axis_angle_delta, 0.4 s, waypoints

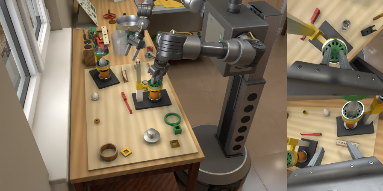R 556 -224 181, 49 31 -82, 42 -90 -9, 73. L 446 16 152, 15 -21 -96, -86 -52 -2, 26. Base. Camera 701 1213 1046, -12 -76 -63, -99 17 -2

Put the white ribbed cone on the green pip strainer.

right position: 0.3 7.3 5.8; rotation: 0.40 0.21 -0.89 35.4; gripper: 7.4
left position: -0.5 2.8 3.9; rotation: -0.97 -0.21 0.08 0.6
base: 0.0 0.0 -0.1
